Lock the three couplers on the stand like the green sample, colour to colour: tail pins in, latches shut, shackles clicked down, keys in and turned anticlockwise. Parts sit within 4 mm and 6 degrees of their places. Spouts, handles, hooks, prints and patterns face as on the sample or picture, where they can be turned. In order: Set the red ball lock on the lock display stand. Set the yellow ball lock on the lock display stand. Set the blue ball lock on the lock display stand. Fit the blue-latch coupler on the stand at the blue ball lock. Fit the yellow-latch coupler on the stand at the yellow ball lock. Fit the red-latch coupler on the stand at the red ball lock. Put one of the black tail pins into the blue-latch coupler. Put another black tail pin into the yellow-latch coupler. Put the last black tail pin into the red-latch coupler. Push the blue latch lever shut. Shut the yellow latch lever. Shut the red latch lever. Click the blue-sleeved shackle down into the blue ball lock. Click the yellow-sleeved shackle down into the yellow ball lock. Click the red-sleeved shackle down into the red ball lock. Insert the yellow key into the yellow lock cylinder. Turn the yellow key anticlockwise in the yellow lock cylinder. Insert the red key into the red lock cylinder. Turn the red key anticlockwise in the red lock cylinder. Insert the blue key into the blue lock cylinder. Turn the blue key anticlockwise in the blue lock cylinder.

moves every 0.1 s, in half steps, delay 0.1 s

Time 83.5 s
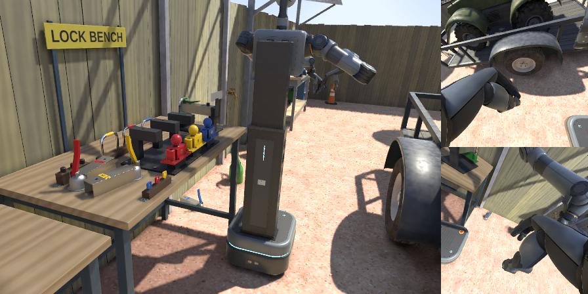C519 R687572776500600500425499566058t517509624i527584625m506585625r484584621e694538676 L680587827481596479402479494000t517456623i524445625m506448625r487449621e578537816

B509500500
B508500500
B508500500
B508500500
B507500500
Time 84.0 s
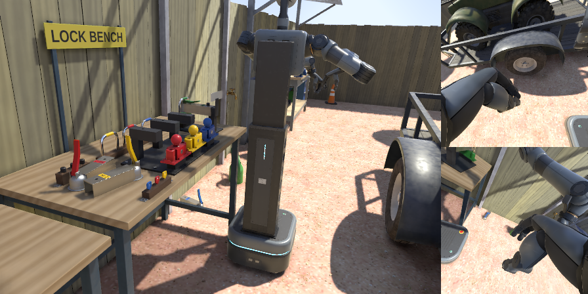C519 R689572781500600500425499566058t517509624i527584625m506585625r484584621e696538681 L681587831481596479402479495000t517456623i524445625m506448625r487449621e580537820

B505500500
B505500500
B504500500
B503500500
B502500500
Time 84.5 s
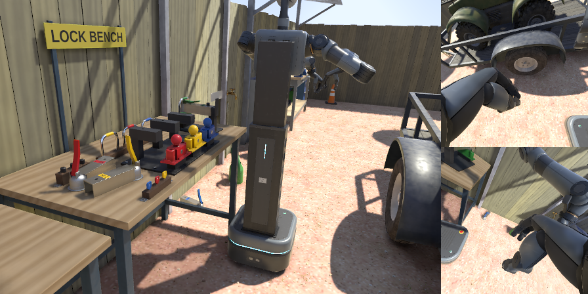C519 R690572783500600500425499566058t517509624i527584625m506585625r484584621e697538683 L682587833481596479402479495000t517456623i524445625m506448625r487449621e581537823

B502500500
hold
hold
hold
hold
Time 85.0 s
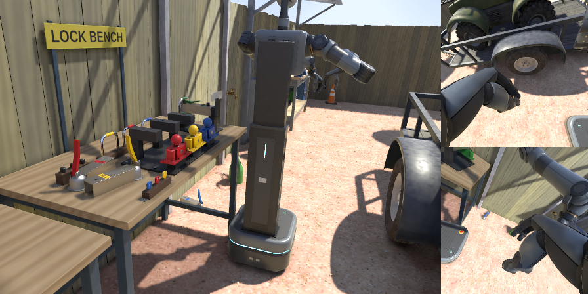C519 R690572783500600500425499566058t517509624i527584625m506585625r484584621e697538684 L682587834481596479402479495000t517456623i524445625m506448625r487449621e581537823

hold
hold
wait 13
B500500497
B500500492
B500500489
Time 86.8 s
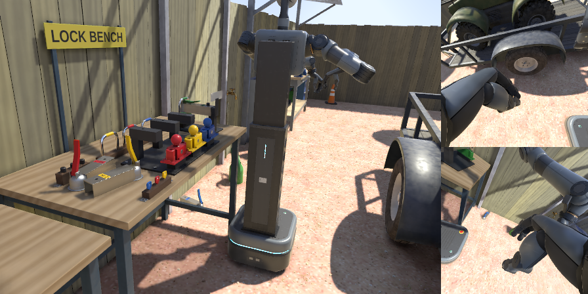C519 R690572783500600500425500567058t517509624i527584625m506585625r484584621e697538683 L683587833481596479402479495000t517456623i524445625m506448625r487449621e582537823

B500500491
hold
hold
hold
B500500500
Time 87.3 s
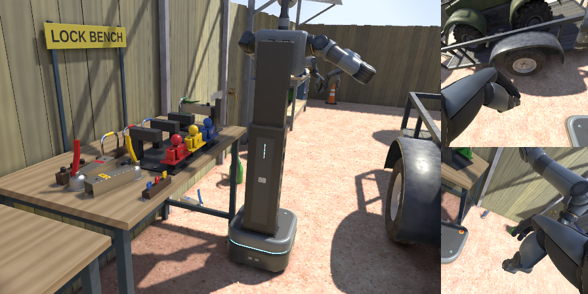C519 R691572781500600501427499568058t517509624i527584625m506585625r484584621e696538681 L685587831480596479402479497000t517456623i524445625m506448625r487449621e583537823

hold
hold
hold
hold
hold
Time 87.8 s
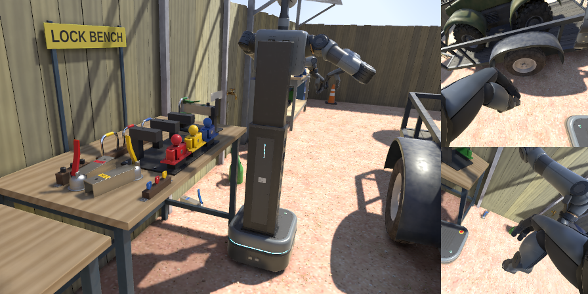C519 R691572781500600501427499568058t517509624i527584625m506585625r484584621e696538681 L685587831480596479402479497000t517456623i524445625m506448625r487449621e583537823

hold
hold
hold
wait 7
B494500500
B482500500
